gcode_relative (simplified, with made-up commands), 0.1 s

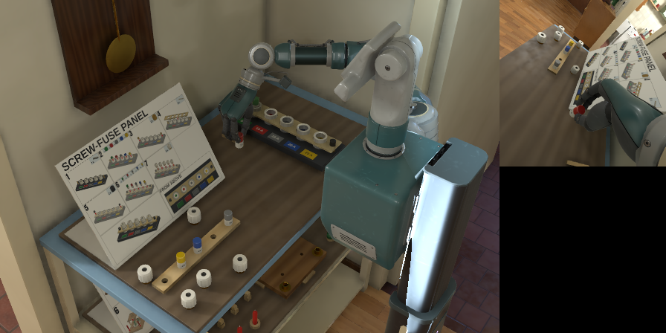R 536 -152 155, -1 0 -100, 9 100 0, 13, tips 15 31 125, 24 60 126, 6 59 125, -10 43 56, -22 41 51. Base. Camera -354 931 1309, 46 -58 -67, -79 -62 0

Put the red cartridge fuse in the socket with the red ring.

G91 G1 X5.8 Y-22.9 Z1.4 A0.0 B0.0 C0.0 S0.0
